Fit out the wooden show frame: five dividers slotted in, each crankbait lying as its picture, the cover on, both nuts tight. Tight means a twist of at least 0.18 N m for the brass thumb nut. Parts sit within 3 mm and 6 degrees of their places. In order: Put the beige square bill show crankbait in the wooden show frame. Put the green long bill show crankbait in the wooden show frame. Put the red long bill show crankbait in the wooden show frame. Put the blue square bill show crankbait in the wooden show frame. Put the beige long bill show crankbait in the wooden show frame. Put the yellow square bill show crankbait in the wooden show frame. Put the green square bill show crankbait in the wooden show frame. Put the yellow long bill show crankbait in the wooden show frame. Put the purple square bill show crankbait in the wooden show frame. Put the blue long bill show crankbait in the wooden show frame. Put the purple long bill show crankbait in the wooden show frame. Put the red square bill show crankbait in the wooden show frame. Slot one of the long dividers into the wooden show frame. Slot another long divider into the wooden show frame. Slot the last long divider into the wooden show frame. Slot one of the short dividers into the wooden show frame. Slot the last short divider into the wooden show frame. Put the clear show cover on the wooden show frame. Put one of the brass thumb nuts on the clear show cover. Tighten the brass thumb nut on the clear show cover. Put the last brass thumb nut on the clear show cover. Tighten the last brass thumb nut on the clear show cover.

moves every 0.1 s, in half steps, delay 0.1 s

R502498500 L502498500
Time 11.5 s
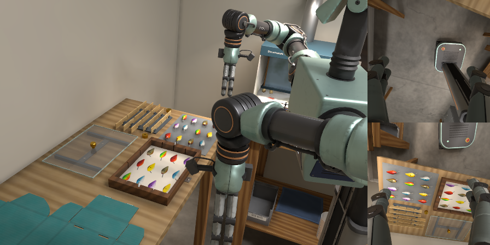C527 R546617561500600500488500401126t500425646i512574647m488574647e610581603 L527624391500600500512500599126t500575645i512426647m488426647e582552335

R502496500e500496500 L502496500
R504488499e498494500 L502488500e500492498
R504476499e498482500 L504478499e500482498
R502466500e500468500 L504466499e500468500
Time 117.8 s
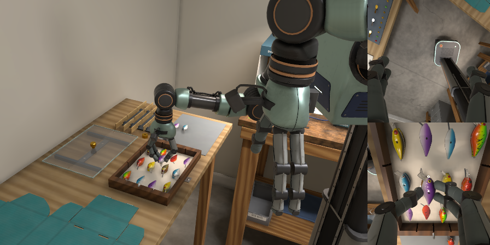C527 R489672512499600500405499531015t500483645i512516646m488515647e568617520 L537574362500600500490500600126t500575645i512426647m488426647e602502319

R478520427500498500500
R491532467
R501522494
R502508502
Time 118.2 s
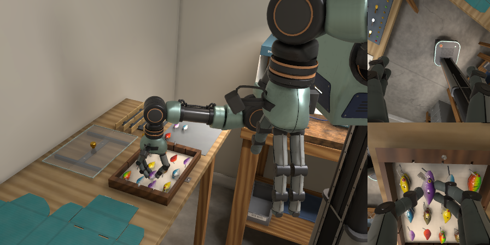C527 R483676495500600501405499530015t500483645i512516646m488515647e563617504 L536574361500600500490500600126t500575645i512426647m488426647e602502319

hold
hold
hold
hold
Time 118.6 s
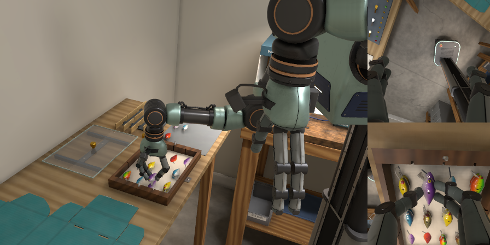C527 R484677495499600500405499530015t500483645i512516646m488515647e563617503 L537574362500600500490500600126t500575645i512426647m488426647e602502319

hold
R501500504
hold
R503498503
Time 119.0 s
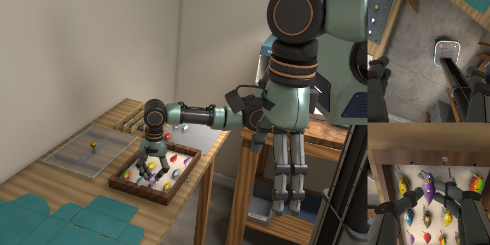C527 R483677495499600500405499530015t500483645i512516646m488515647e563617504 L537574362500600500490500600126t500575645i512426647m488426647e602502319

hold
hold
R502516502
R502532502500498498500
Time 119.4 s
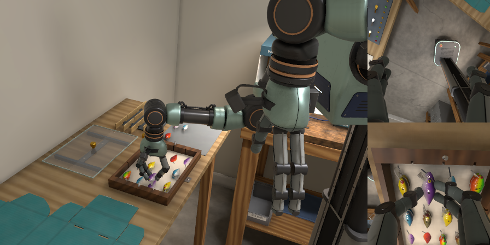C527 R483677495499600500405499530015t500483645i512516646m488515647e563617504 L537574362500600500490500600126t500575645i512426647m488426647e602502319

R502530502
R500518502t500509497i500493498m500493498
R502508502t500503499i500498499m500497499
Rt500499500i500501500m500501500
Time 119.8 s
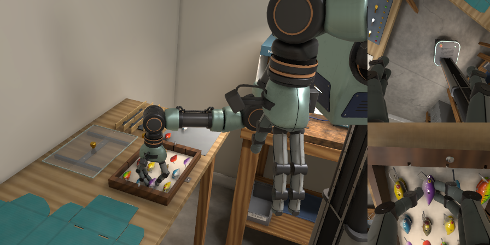C527 R484683495500600500404500529015t500483645i512516646m488515647e562617504 L537574362500600500490500600126t500575645i512426647m488426647e602502319

Rt500498500i500502500m500502500
Rt500497500i500503500m500503500
hold
hold
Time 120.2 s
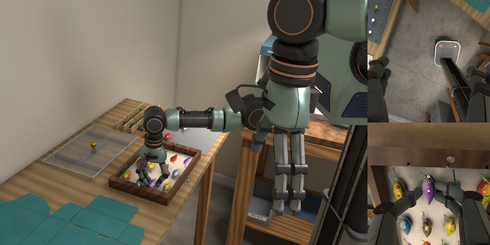C527 R484683495500600500404500529020t500481645i512518646m488517647e562617504 L537574362500600500490500600126t500575645i512426647m488426647e602502319

Rm500502500
R502496502
R502480502
R500464502
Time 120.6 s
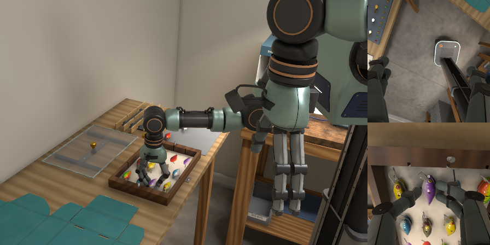C527 R484683495500600500404500529023t500479645i512520646m488519647e562617504 L537574362500600500490500600126t500575645i512426647m488426647e602502319

R500456502
R502458500
R502472500
hold
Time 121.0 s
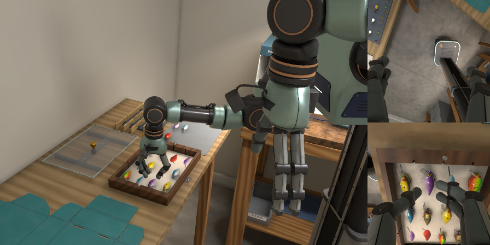C527 R484674495500600500404500529023t500479645i512520646m488520647e563617504 L537574362500600500490500600126t500575645i512426647m488426647e602502319

hold
hold
R506490517
R512484534
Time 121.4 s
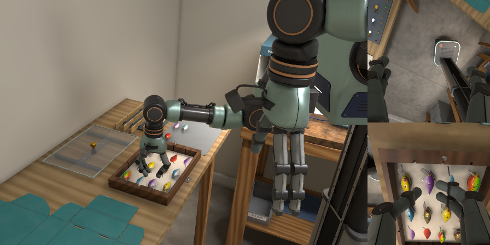C527 R484674495500600500404500529023t500479645i512520646m488520647e563617503 L537574362500600500490500600126t500575645i512426647m488426647e602502319

R521488567
R530496598
R534498617498498500500
R536500625
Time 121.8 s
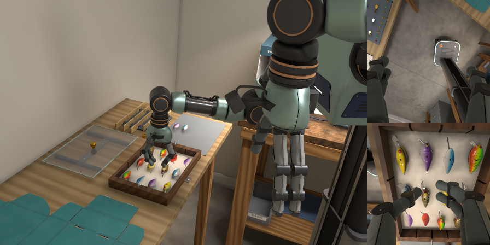C527 R488672511500600500404500529023t500479645i512520646m488520647e566617516 L537574362500600500490500600126t500575645i512426647m488426647e602502319

R536500625500498500500
R536498627
R535498623
R537498623500498500500
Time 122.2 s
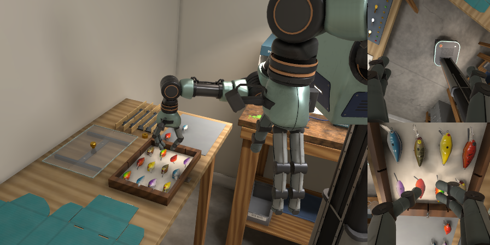C527 R495672538500600500404500527023t500479645i512520646m488520647e573611542 L537574362500600500490500600126t500575645i512426647m488426647e602502319

R537498623
R538498625
R537498621500498500500
R538498625
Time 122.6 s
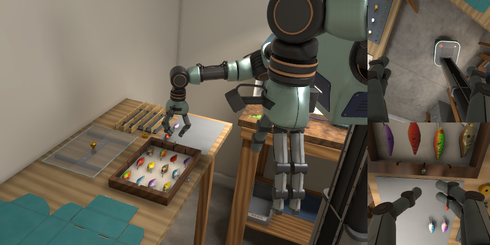C527 R502672565500600500404500526023t500479645i512520646m488520647e579597564 L537574362500600500490500600126t500575645i512426647m488426647e602502319

R535498623500498500500
R534500617
R532506608
R528514590
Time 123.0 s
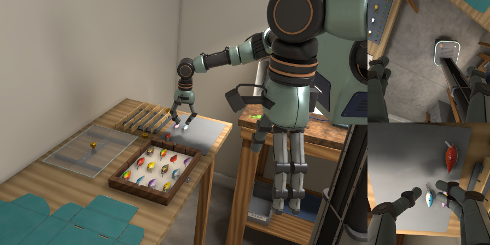C527 R509672592500600500403501525023t500479645i512520646m488520647e580583576 L537574362500600500490500600126t500575645i512426647m488426647e602502319

R518526555
R509532523
R504522501
hold
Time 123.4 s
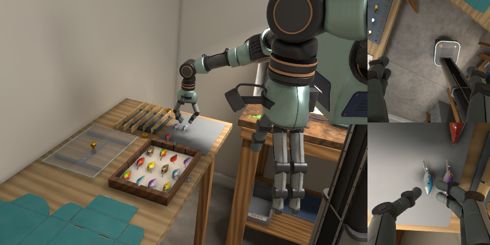C527 R511678602500600499403501525023t500479645i512520646m488520647e577584575 L537574362500600500490500600126t500575645i512426647m488426647e602502319

R502498498
hold
R502500500
R501514496
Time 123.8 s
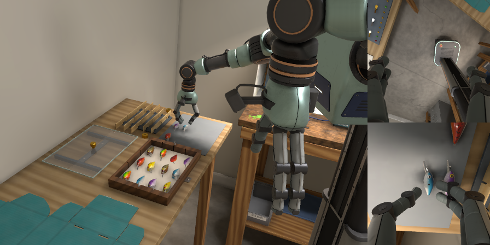C527 R511678602500600500403500525023t500479645i512520646m488520647e577585574 L537574362500600500490500600126t500575645i512426647m488426647e602502319

R500528492500502502500
R500528492
R503518495
R504508499
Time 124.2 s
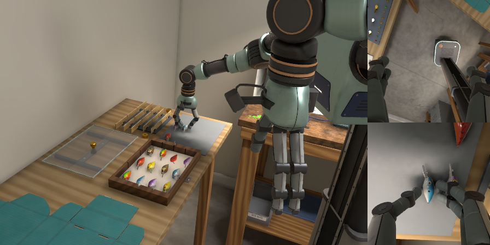C527 R511684601500600500403500526023t500479645i512520646m488520647e576589571 L536574362500600500490500600126t500575645i512426647m488426647e602502319

hold
R502498500
Rt500504500i500496500m500495500
Rt500505500i500495500m500494500
hold
